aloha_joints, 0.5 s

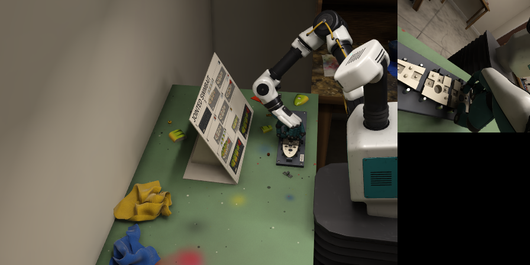R joints -25 123 112 -40 76 19, 289 -281 25, -1 21 -98, -97 24 6, 11, tips 17 27 106, 18 63 108, 6 44 66, -10 41 59, -22 40 54. Torso joints 204. Base. Camera 254 1165 1226, 20 -75 -63, -98 -21 -5
[-0.432, 2.143, 1.959, -0.706, 1.328, 0.333, 0.12, 0.017, 0.027, 0.106, 0.018, 0.063, 0.108, 0.006, 0.044, 0.066, -0.010, 0.041, 0.059, -0.022, 0.040, 0.054, 0.204, 0.000, 0.000, 0.000]

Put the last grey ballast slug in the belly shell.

[-0.318, 2.119, 1.973, -0.699, 1.427, 0.379, 0.10, 0.017, 0.029, 0.106, 0.017, 0.064, 0.107, 0.006, 0.044, 0.073, -0.010, 0.040, 0.065, -0.022, 0.039, 0.058, 0.204, 0.000, 0.000, 0.000]
